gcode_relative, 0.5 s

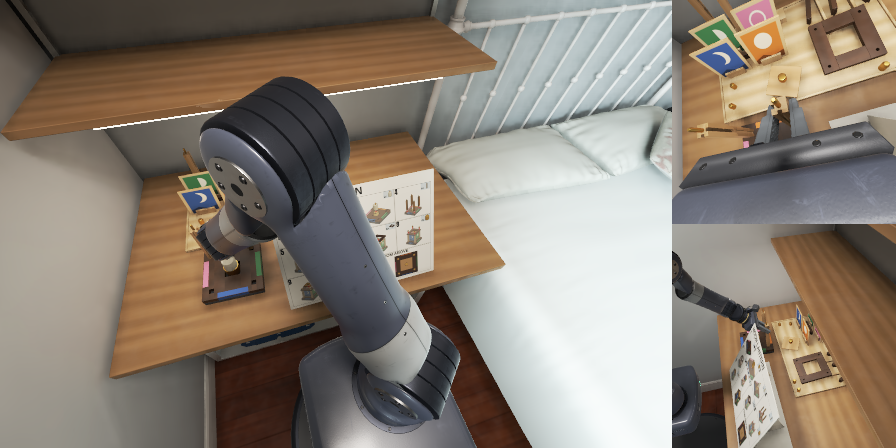R 507 251 147, 70 -2 -71, -4 -100 -1, 17. Base. Camera 12 134 735, 58 -17 -80, -28 -96 0

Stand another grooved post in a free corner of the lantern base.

G91 G1 X0.3 Y-0.1 Z-9.4 A-0.2 B-0.1 C0.0 S0.4
